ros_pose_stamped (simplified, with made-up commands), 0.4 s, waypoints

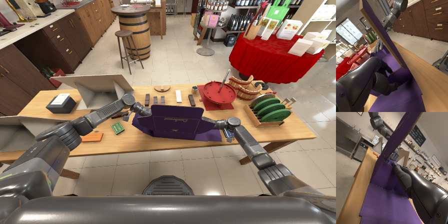R 430 -179 815, 6 58 -81, 24 78 58, 28, tips 57 103 74, 26 140 101, 4 153 102, -18 145 97, -40 123 85. L 441 82 857, -12 -21 -97, 7 97 -22, 14, tips 15 -27 124, 15 -67 126, 7 -43 74, -10 -40 66, -21 -39 59. Base. Head 0 52. Camera 66 0 1464, 62 0 -78, 0 -100 0
right_pose: {position: {x: 0.4303, y: -0.1790, z: 0.8151}, orientation: {x: -0.122, y: -0.944, z: -0.306, w: 0.006}}
right_gripper: {position: 0.0282}
right_thumb: {thumb_x: 0.0573, thumb_y: 0.1035, thumb_z: 0.0739}
right_index: {index_x: 0.0263, index_y: 0.1402, index_z: 0.1011}
right_middle: {middle_x: 0.0043, middle_y: 0.1533, middle_z: 0.1021}
right_ring: {ring_x: -0.0180, ring_y: 0.1451, ring_z: 0.0970}
right_little: {little_x: -0.0396, little_y: 0.1229, little_z: 0.0851}
left_pose: {position: {x: 0.4408, y: 0.0817, z: 0.8570}, orientation: {x: -0.042, y: -0.992, z: 0.106, w: 0.056}}
left_gripper: {position: 0.0135}
left_thumb: {thumb_x: 0.0150, thumb_y: -0.0268, thumb_z: 0.1242}
left_index: {index_x: 0.0150, index_y: -0.0673, index_z: 0.1258}
left_middle: {middle_x: 0.0066, middle_y: -0.0433, middle_z: 0.0740}
left_ring: {ring_x: -0.0101, ring_y: -0.0404, ring_z: 0.0656}
left_little: {little_x: -0.0214, little_y: -0.0389, little_z: 0.0592}
base: {forward: 0.0000, left: 0.0000, turn_left: 0.000}
head: {pan: 0.000, tilt: 0.900}

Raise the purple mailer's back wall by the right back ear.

right_pose: {position: {x: 0.4279, y: -0.1799, z: 0.8062}, orientation: {x: -0.126, y: -0.946, z: -0.297, w: 0.015}}
right_gripper: {position: 0.0308}
right_thumb: {thumb_x: 0.0582, thumb_y: 0.1014, thumb_z: 0.0764}
right_index: {index_x: 0.0269, index_y: 0.1426, index_z: 0.0978}
right_middle: {middle_x: 0.0044, middle_y: 0.1534, middle_z: 0.1019}
right_ring: {ring_x: -0.0172, ring_y: 0.1447, ring_z: 0.0975}
right_little: {little_x: -0.0421, little_y: 0.1174, little_z: 0.0901}
left_pose: {position: {x: 0.4380, y: 0.0829, z: 0.8811}, orientation: {x: -0.047, y: -0.992, z: 0.102, w: 0.053}}
left_thumb: {thumb_x: 0.0151, thumb_y: -0.0267, thumb_z: 0.1240}
left_index: {index_x: 0.0148, index_y: -0.0668, index_z: 0.1257}
left_middle: {middle_x: 0.0065, middle_y: -0.0439, middle_z: 0.0734}
left_ring: {ring_x: -0.0101, ring_y: -0.0403, ring_z: 0.0655}
left_little: {little_x: -0.0214, little_y: -0.0389, little_z: 0.0588}
